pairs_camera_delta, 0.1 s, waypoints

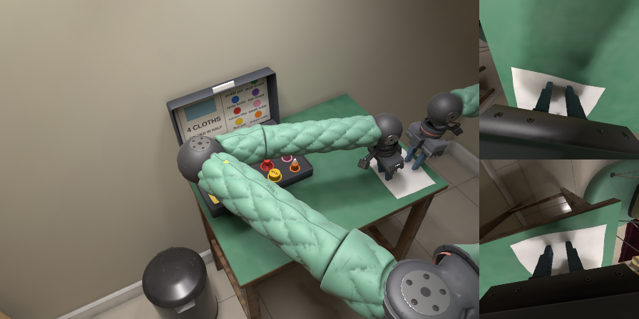R 543 9 1207, -13 73 67, 36 67 -66, 26. L 451 41 1189, 29 59 76, -36 -67 65, 26. Camera 959, -9 -67 -73

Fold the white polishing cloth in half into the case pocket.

R: position x=+1 y=+2 z=+3 | L: position x=+1 y=+3 z=+5
